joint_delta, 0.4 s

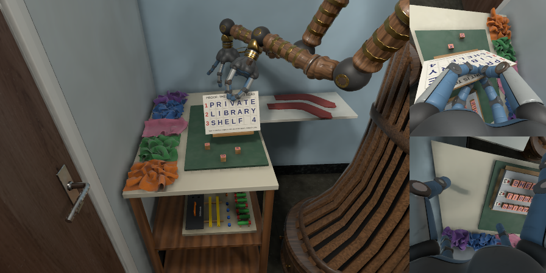R joints 39 19 -3 89 1 -108 -93, 561 -595 927, 1 0 -100, 53 85 0, 160, tips 0 -90 179, 146 0 158, 0 90 179, -140 0 163. L joints -73 27 21 79 -52 -104 -99, 556 -184 1002, 47 45 -76, 58 48 65, 4, tips 0 12 175, 11 0 175, 0 -12 176, -11 -1 176. Torso joints 556. Base. Camera 575 835 1484, 9 -83 -55, -100 -6 -8

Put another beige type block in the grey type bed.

R499499500502500499501501t500500500i500500500m500500499r494500494 L497574496345497546580496t495479484i465482469m517538465r533515472 B500500500
